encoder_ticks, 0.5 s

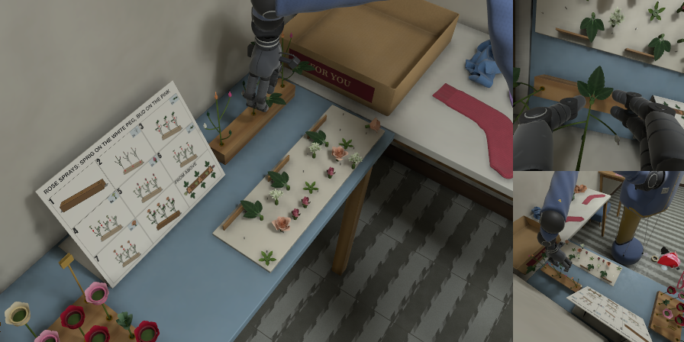R joints 13 118 -51 79 -58 31 30, 335 -1059 152, 1 -2 -100, 72 69 -1, 44, tips 0 -34 177, 15 32 178, -15 32 178. Torso joints 623. Base. Camera 730 -60 1183, -22 -58 -78, -94 35 0
2200,3388,1471,2951,1388,2403,2388,44,0,-34,177,15,32,178,-15,32,178,623,0,0,2048

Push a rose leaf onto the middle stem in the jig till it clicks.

2190,3393,1498,2960,1374,2402,2398,44,0,-34,177,15,33,178,-15,32,178,623,0,0,2048
